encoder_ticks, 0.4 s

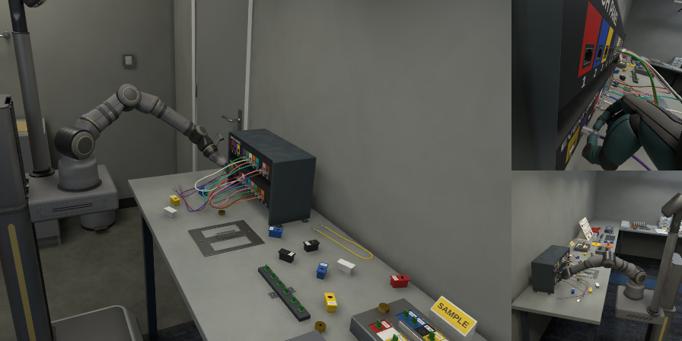R joints 148 -55 144 83 148 -36 -39, 635 -60 80, 53 -7 -85, -6 -100 5, 3, tips 15 27 91, 15 47 92, 6 38 52. Torso joints 586. Base. Camera -11 -1476 706, 44 82 -36, 89 -45 5
3730,1422,3681,2987,3734,1641,1606,3,15,27,91,15,47,92,6,38,52,586,0,0,2048

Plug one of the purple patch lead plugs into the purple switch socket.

3717,1410,3664,2988,3728,1658,1638,0,15,35,87,17,39,87,6,38,52,586,0,0,2048
